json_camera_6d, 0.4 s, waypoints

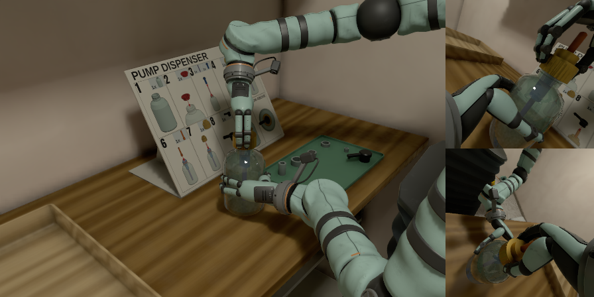R 44 -23 800, 2 89 45, -10 45 -89, 47, tips 13 8 104, 20 68 105, 5 68 106. L 44 64 834, -23 -21 95, 97 -13 21, 81, tips 13 14 101, 18 -81 106, 4 -81 106. Base. Camera 513, -2 -89 -45
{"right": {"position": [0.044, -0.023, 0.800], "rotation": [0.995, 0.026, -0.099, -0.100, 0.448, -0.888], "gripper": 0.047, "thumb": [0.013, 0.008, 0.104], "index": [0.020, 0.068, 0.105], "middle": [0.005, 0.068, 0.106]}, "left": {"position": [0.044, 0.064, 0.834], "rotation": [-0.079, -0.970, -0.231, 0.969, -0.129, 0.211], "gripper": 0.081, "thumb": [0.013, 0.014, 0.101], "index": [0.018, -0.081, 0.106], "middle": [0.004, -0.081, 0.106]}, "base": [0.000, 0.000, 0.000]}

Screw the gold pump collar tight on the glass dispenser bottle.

{"right": {"position": [0.044, -0.022, 0.801], "rotation": [0.843, 0.224, -0.489, -0.538, 0.390, -0.748], "gripper": 0.031, "thumb": [0.012, 0.012, 0.104], "index": [0.020, 0.064, 0.105], "middle": [0.005, 0.063, 0.105]}, "left": {"position": [0.044, 0.064, 0.834], "rotation": [-0.074, -0.971, -0.226, 0.969, -0.123, 0.212], "gripper": 0.068, "thumb": [0.012, 0.002, 0.104], "index": [0.017, -0.061, 0.108], "middle": [0.004, -0.070, 0.106]}, "base": [0.000, 0.000, 0.000]}
